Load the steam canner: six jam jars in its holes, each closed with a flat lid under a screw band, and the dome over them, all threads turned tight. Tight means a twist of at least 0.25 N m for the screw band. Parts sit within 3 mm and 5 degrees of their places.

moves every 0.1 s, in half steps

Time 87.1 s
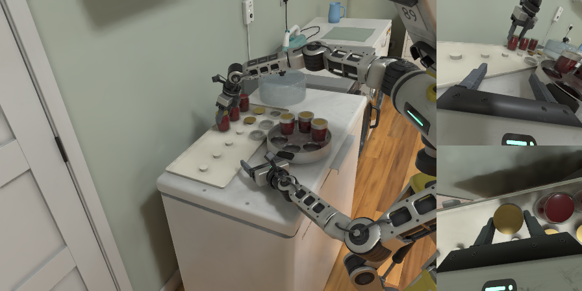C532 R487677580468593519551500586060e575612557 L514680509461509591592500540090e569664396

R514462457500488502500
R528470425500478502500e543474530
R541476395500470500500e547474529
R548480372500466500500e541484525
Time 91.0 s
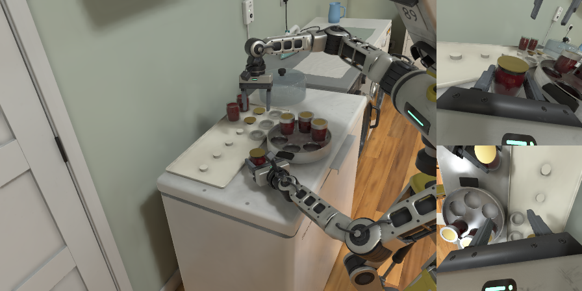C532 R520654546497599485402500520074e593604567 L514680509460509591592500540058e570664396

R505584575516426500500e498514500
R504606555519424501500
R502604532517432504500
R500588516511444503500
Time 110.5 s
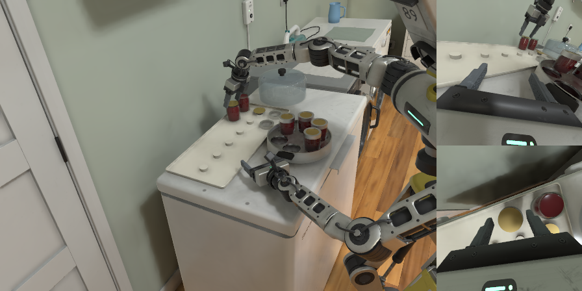C532 R498672600471593523563500578070e581611561 L514680509461509592592500539089e569664396

R507538496
R501516498500500500478
hold
R500502500
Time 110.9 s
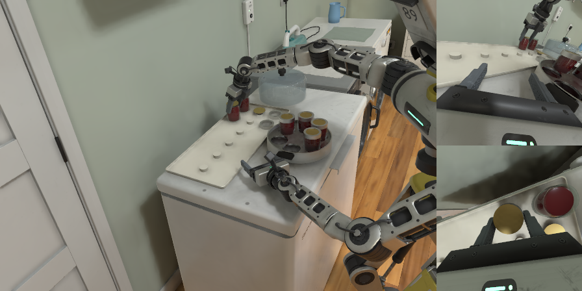C532 R499677599471593524563500578059e581613561 L514680509461509592592500539089e569664396

hold
R502498500
R501484498
R503468487500496500500
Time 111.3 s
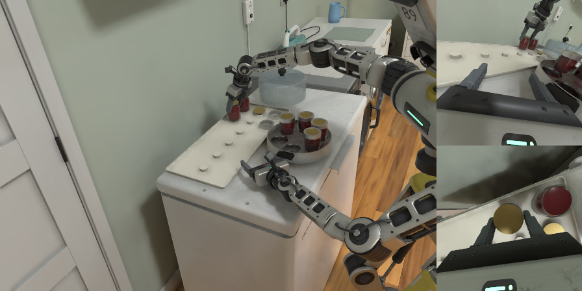C532 R499676599471593523563500578059e582612562 L514680509461509592592500539089e569664396

R507464453500486500500
R514470416500478500500
R519476386500470500500
R522480368500466500500
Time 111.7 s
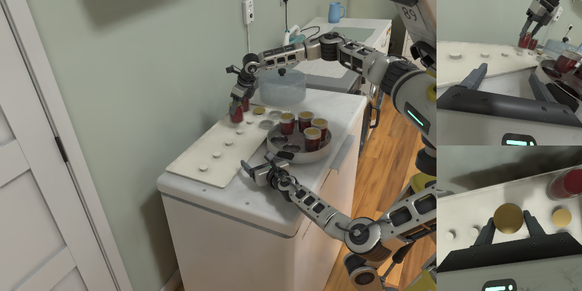C532 R502670579467593518547500588059e591609566 L514680509461509592592500539089e569664396

R524484360498464500500e530494513
R526486357498464500500e520490507
R526490357500464500500e504492501
R526494357500462500500e493492496
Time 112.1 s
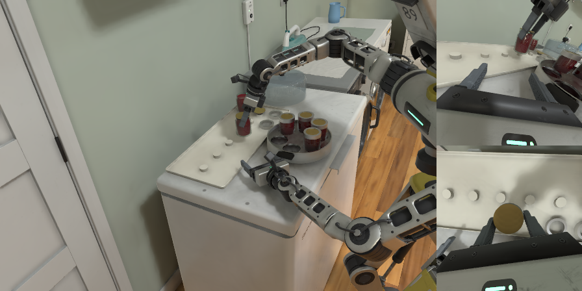C532 R508668548463593509522499598059e595607568 L514680509461509592592500539089e570664396

R523498356498462500500
R526502357498464499500
R526510359500464498500
R524520366500464500500e452486475
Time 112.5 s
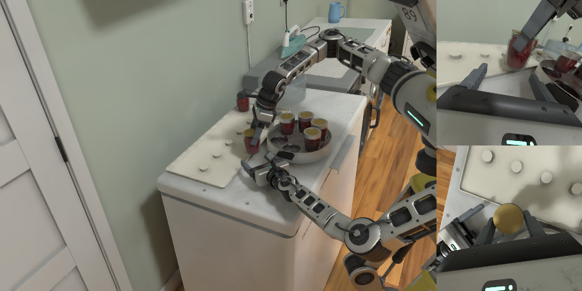C532 R514669517463593498494500600059e589605565 L514680509461509592592500539089e569664395

R519530396498470500500e456490474
R514540433498478500500
R508538467500488500500
R501528489500496500500
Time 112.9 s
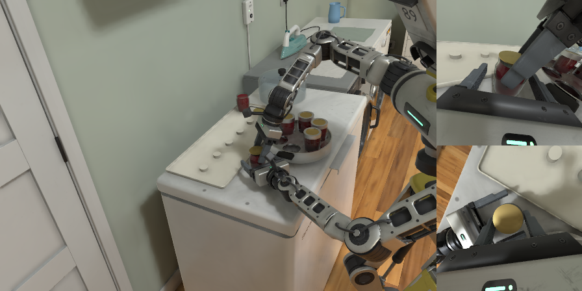C532 R516677505463593493481500598059e582605561 L514680509461509592592500539089e569664396

R500514498
R500506502500500500510 L500500500500500500460
L500500500500500500460
L500500500500500500467
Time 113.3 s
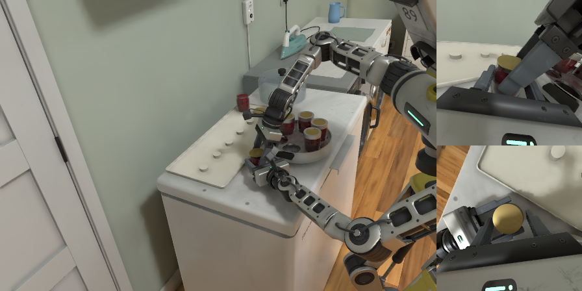C532 R516679505463593493481500598069e581606561 L514680509461509592592500539059e569664396

hold
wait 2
R500476500
R500450502500498500500
R503434514501480496500
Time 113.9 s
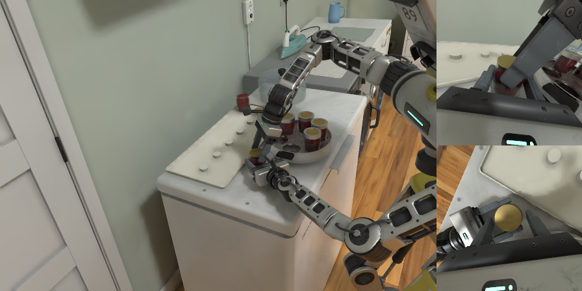C532 R516673505463593493480500598069e583605561 L514680509461509592592500539059e569664396

R508432533502460491500
R516442562503446489500
R524456587507436488504
R526470605510430489500
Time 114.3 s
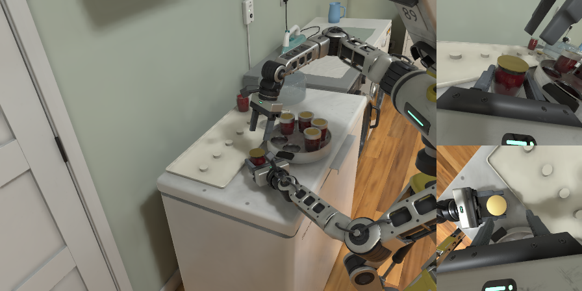C532 R520661518475595484445500584071e593605567 L514680509461509592592500539059e569664396

R527484617510426489500
R530498627514422488500e530506511
R529508633516418490500
R530520635517418494500
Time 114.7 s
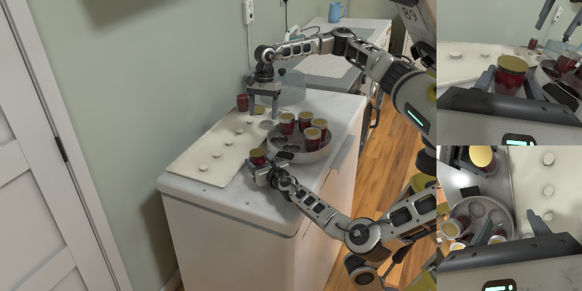C532 R526659545492598483408500539073e600607570 L514680509461509592592500539059e569664396

R529536633517418496500
R526552626518420499500
R521568614519422501500
R516578587517430502500
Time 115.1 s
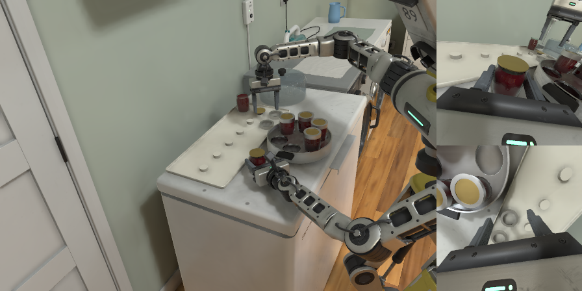C532 R531669571501600493402499480073e603611571 L514680509461509592592500539059e569664395

R509578553515442502500
R503564528511462503500
R501542510
R500522502502496501500
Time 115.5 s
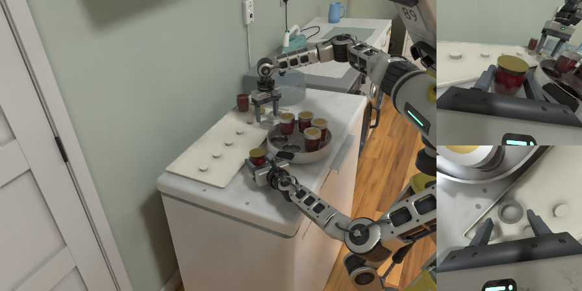C532 R533683579500600500412500453073e603613571 L514680509461509592592500539059e569664395

R500508500
hold
hold
R498520499
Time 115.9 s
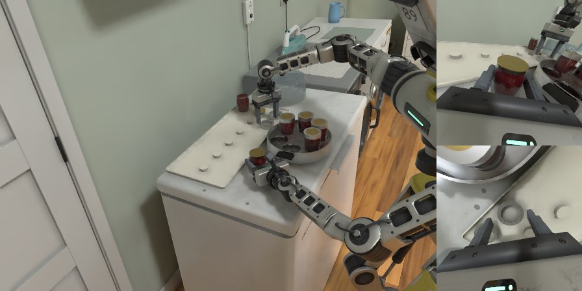C532 R533684579500600500412500452073e603613571 L514680509461509592592500539059e569664396

R496538499e484498494
R496530499
R498510499500500500475
hold
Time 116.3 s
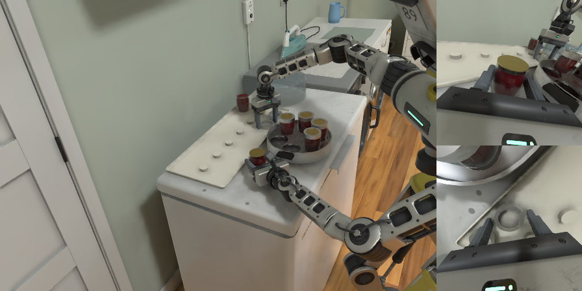C532 R532689579500600500412500452061e601613571 L514680509461509592592500539059e569664396

hold
hold
R500496500
R500476500500496500500
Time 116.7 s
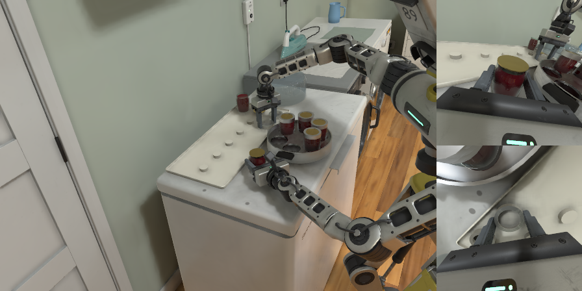C532 R532688579500600500412500452059e601613571 L514680509461509592592500539059e569664396

R498452492500488500500
R494436468500470500500
R487430439500452500500
R479438408500438500500
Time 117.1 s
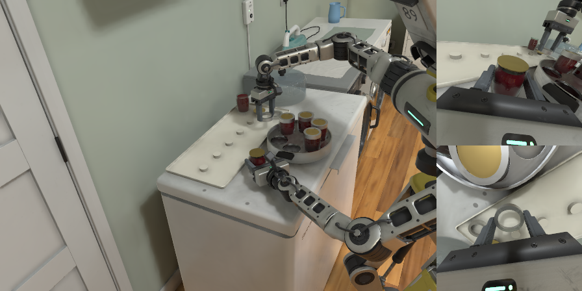C532 R530675569499600500429500430059e603611571 L514680509461509592592500539059e569664396

R473450385500430498500
R470462373500428498500e452472481
R471472369500430500500e447470476
R471480367498430500500e436474469
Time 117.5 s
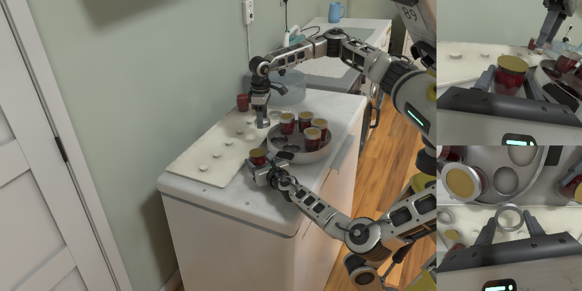C532 R524667541500600501476501403059e593606567 L514680509461509592592500539059e569664396

R471488367498428499500e430476460
R471494367500428498500e426476451
R472500371500432500500
R476508390498442500500
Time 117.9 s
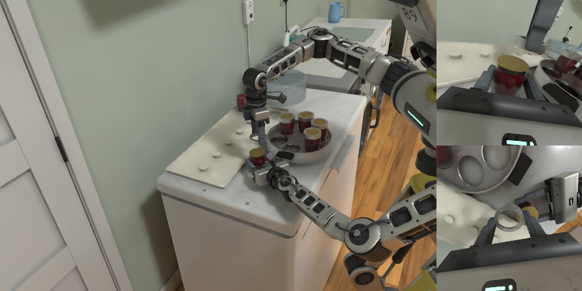C532 R518666513500600501528501404059e577601557 L514680509461509592592500539059e569664396

R483516418498454500500
R491512455498474500500
hold
hold
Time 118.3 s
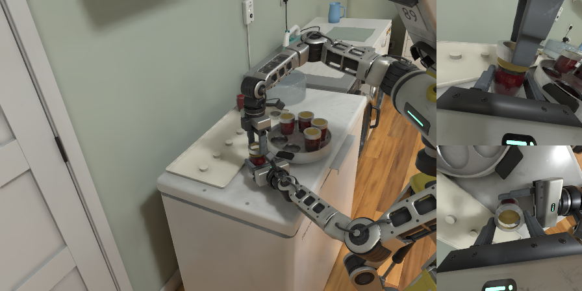C532 R516668504500600500544500410059e570602551 L514680509461509592592500539059e569664396

hold
R500508500
R499518502
R499524502
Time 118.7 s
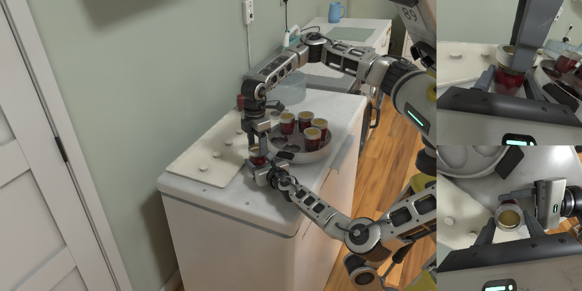C532 R516670505500600500543500410059e570602551 L514680509461509592592500539059e569664396

R500524500500508502500
R500516500500550502500
R500504500500594500500e500492498
R500502500500614500500
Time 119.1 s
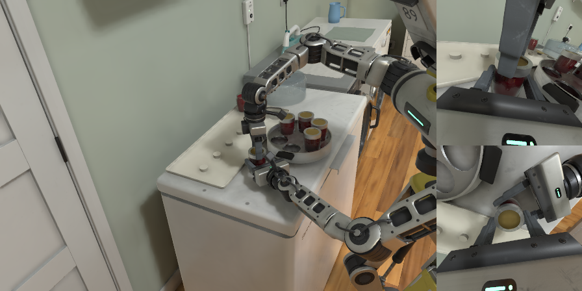C532 R516673505500600500497500400059e570603551 L514680509461509592592500539059e569664396

R500502500500618500500
R500502500500618500500e499492496
R500502500500620500500
R500502500500620500500
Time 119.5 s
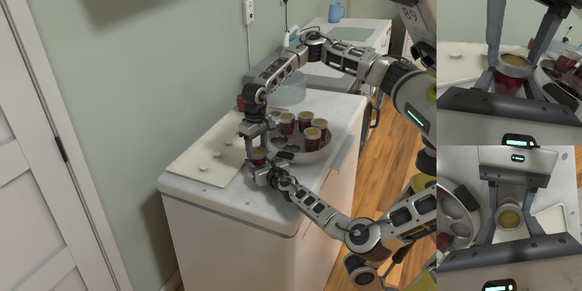C532 R516673505500600500420500440059e569601550 L514680509461509592592500539059e569664396

R500502500498618500500e500492498
R500502500500618500500
R500502500500618500500
R500502500500618500500e501490498
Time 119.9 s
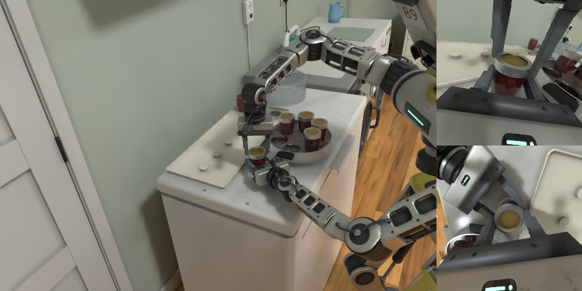C532 R516673505500600500403500525059e569600549 L514680509461509592592500539059e570664396

R500502500500618500500
R500502500500618500500
R500502500500618500500
R500502500500618500500e499488494
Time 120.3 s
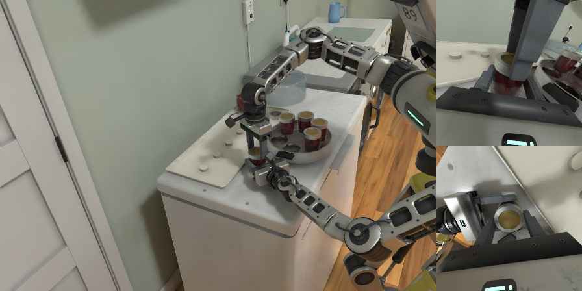C532 R516673505500600500459500591059e569598549 L514680509461509592592500539059e569664396

R500502500500618500500
R500502500500620500500
R500502500500620500500e501506504
R500502500500618500500
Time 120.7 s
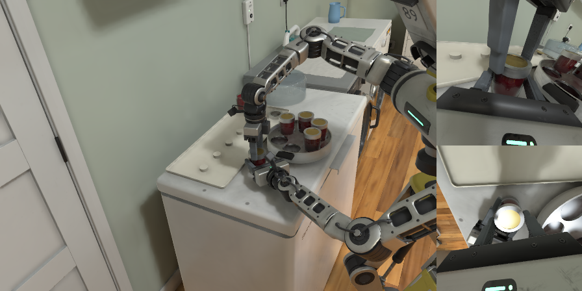C532 R516673505500600500546500589059e569597548 L514680509461509592592500539059e569664396

R500502500500618500500
R500502500500618500500
R500502500500618500500e500504502
R500502500500618500500
